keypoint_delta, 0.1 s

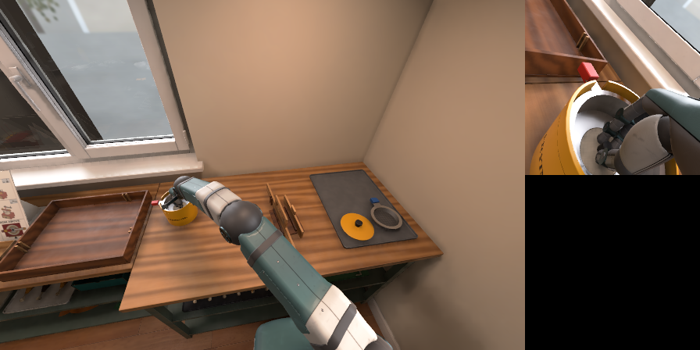R -381 699 572, -8 100 -1, -64 -5 77, 4, tips 15 36 124, 25 56 126, 6 55 125. Base. Head 4 42. Camera 769, 0 67 74, 100 0 0

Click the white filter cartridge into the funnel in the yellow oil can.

R501500500503500496497499503t500497500i500503500m500503500 B500500500
